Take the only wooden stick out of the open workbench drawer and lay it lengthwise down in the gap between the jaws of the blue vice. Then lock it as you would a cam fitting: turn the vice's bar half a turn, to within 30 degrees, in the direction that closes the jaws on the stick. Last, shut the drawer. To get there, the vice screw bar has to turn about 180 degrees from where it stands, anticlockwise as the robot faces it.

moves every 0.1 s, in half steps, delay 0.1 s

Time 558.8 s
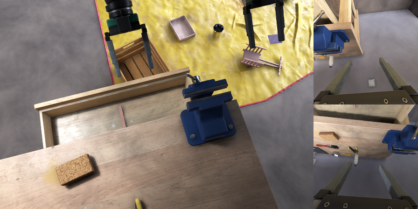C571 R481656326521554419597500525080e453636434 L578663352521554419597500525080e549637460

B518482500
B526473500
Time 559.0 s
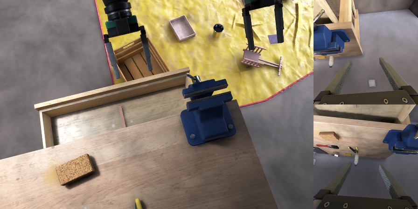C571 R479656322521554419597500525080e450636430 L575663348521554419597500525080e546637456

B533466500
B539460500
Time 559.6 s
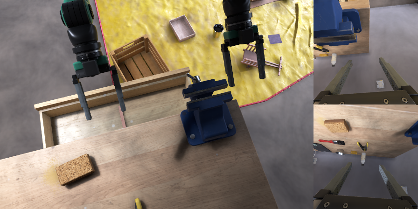C571 R459656290522554418597500526080e431636398 L556663316521554419597500525080e527637424

B540459500
B535464500
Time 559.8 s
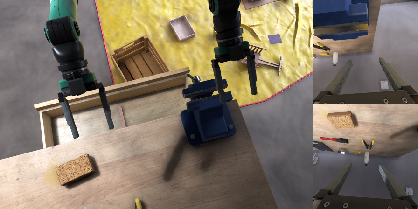C571 R453656279522554418597500526080e424636386 L549662304521554419597500526080e521637413

B528471500
B520479500
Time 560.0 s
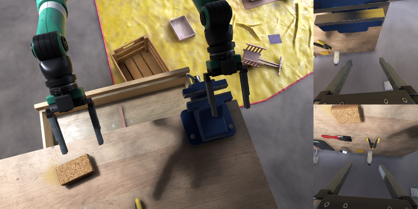C571 R448656271522554418597500526080e420636378 L544663296521554419597500526080e516637405

B512487500
hold
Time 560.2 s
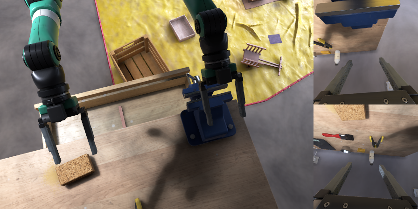C571 R446656267522554419597500526080e417636375 L542663293521554419597500526080e513637401

hold
hold
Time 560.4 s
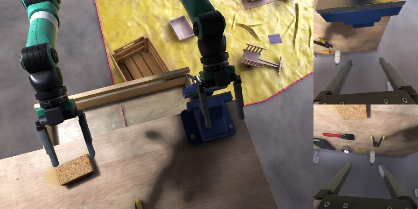C571 R446656267522554419597500526080e417636375 L542663293522554419597500526080e513637401

hold
hold
R506514506504500499500 L495510515494500498497
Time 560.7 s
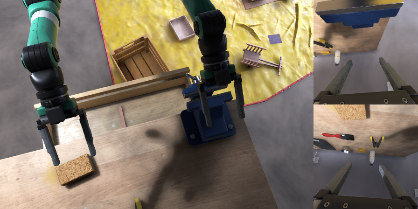C571 R446656267522554419597500526080e417636375 L542663293521554419597500526080e513637402

R514532515508500501494 L487520534487500496492
R523554527513498500500 L478530560478502495500
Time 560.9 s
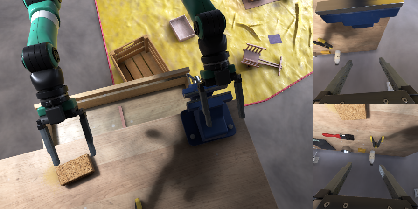C571 R446657267522555419597500526080e417636375 L542663294522553418597500526072e513638404

R530570537517498499489 L470532583471502492495
R535586547521498501500 L465526604465502492500
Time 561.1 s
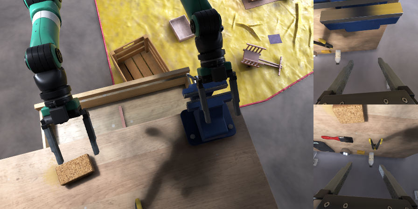C571 R448661270522557421597499526070e418637376 L540666298522548415597500525067e510639412

R539596555523500501494 L460518620463502492495
R538602563525500502500 L459504630463502492500
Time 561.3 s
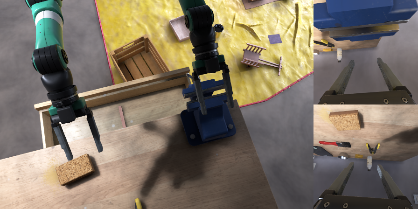C571 R451668273522562425596497526063e418637377 L537668306523539411597500525062e507640424

R536604569527500503495 L458492633463504490496
R532602574527498503500 L459478636465504491500
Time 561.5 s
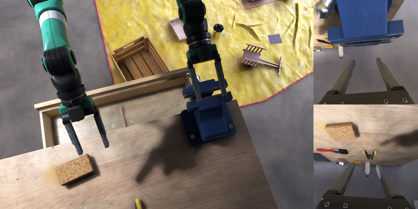C571 R454676278522567429597496526058e419637379 L534668317523529407597500524058e505640435

R529602577526498504495 L460470632467504491500
R524600580525498506500 L468466616474504483500
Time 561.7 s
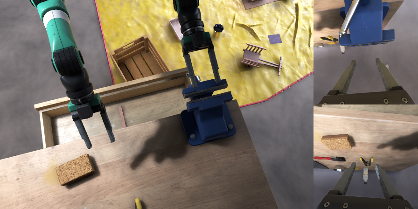C571 R456684284521572434596495526053e419638381 L531667327523520405597500523058e502637446

R518598584525500506494 L475468593482504471497
R514596585525500508500 L484472568490504461500
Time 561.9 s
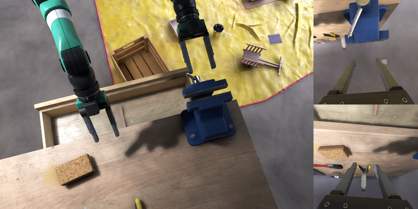C571 R458692290520577439596495526047e419638383 L528664337523513403597497523055e500634453

R509594587524500510495 L492480550496502454500
R504590590524498510500 L495484540501500452500
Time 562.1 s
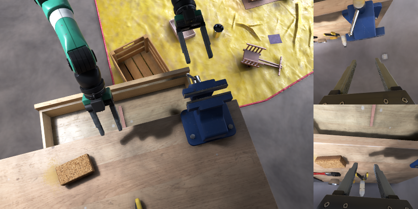C571 R459700297518581444597496525042e419639384 L527662342523508403597487522055e499633457

R501584587522498511497 L499486535503498453500
R497574579520500511500 L498486531502498456500
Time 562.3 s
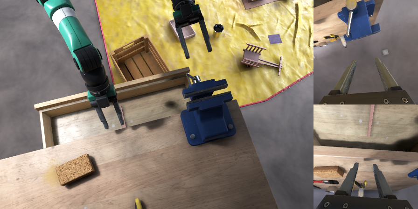C571 R460707304516585449597497526039e419639386 L526661345524505403594474521055e499631459

R494562568516500509500 L501486530502498461497
R494546551513500506500 L499486527499498470500
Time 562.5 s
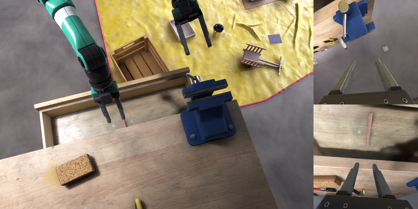C571 R459713310513588454597499525039e419639387 L526660348525503403590463522055e499630461

R496532537 L499488527499498478500
R497518522506500502500 L498490518
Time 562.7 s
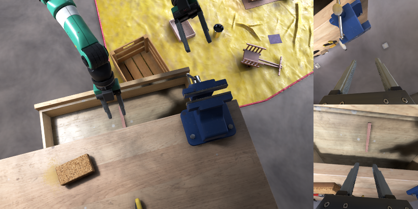C571 R459717314512589457597500525039e419639388 L526659350525502403587455522052e498629463

hold
hold
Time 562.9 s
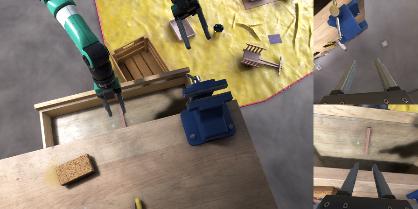C571 R459718316511590458597500525039e419639388 L526658352526500403585453522052e498629464

hold
hold
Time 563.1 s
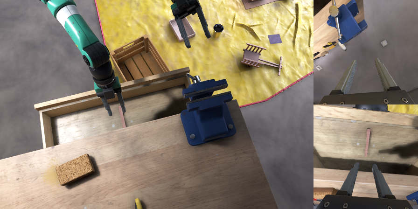C571 R458718316511590458597500525039e419639388 L526658352526500403585452523052e498629464

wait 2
R500504500 L500506500
R500518500e500518500 L500520500e502518501
R500536500e500536500 L500536500e502536501
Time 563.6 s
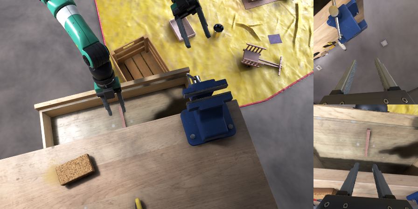C571 R458719316511590458597500525039e419640388 L526658352526500403585452523052e498629464

R500552500e500552500 L500550500e500552500
R501556498e500558500 L500554500e500556500
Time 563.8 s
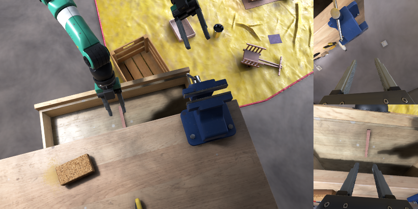C571 R458722316511590458597500525039e419643388 L526661352526500403585452523052e498633464

R501548498e499552502 L500548500e499552502
R501530498e499536502 L500532500
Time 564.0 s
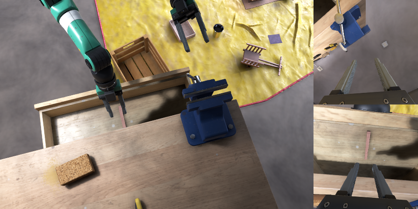C571 R458726316511590458597500525039e419648388 L526666352526500403585452523052e498638464

hold
R499506502
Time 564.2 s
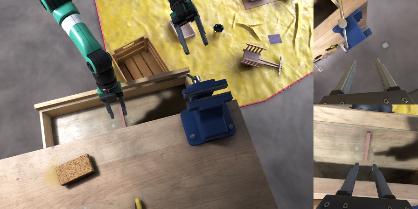C571 R459729316511590458597500525039e419650388 L526668352526500403585452523052e498640464

hold
hold
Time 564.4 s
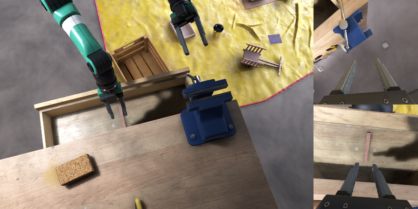C571 R458729316511590458597500525039e419650388 L526668352526500403585452523052e498640464

hold
R499516510506500502500
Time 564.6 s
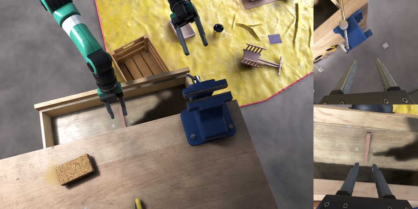C571 R458729316511590458597500525039e419650388 L526669352526500403585452523052e498640464

R497530520511500504500
R494548536521500507500
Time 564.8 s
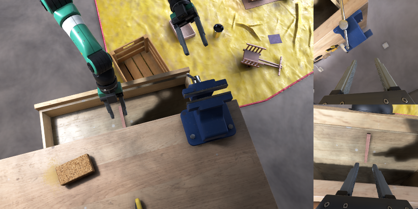C571 R458731318511591460597500525039e419650387 L526669352526500403585452523052e498640464

R491560547527500507500
R487566559533500509500
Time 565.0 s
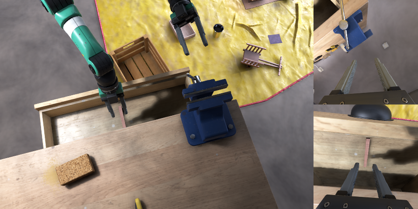C571 R458735321509594466597500525039e421650385 L526669352526500403585452523052e498640464

R486566563533500509500
R486558556529500508500
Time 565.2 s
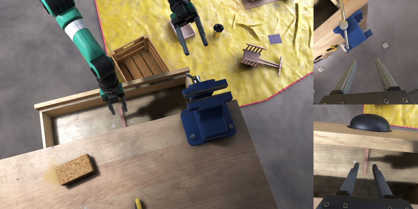C571 R456741326506597475597500525039e422649383 L526669352526500403585452523052e498640464

R489550545523500506500
R492544529516500503500 L500500500
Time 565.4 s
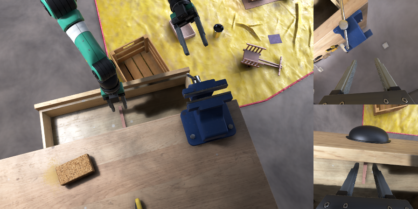C571 R455745330504598482597500525039e424648380 L526669352526500403585452523052e498640464

R497538516
R497528508
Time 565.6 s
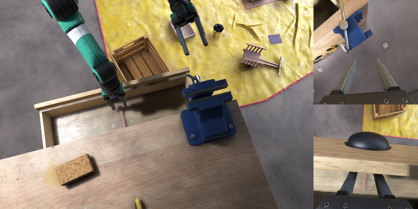C571 R455748331504599485597500525039e426647378 L526669352526500403585452523052e498640464

R499518504
hold
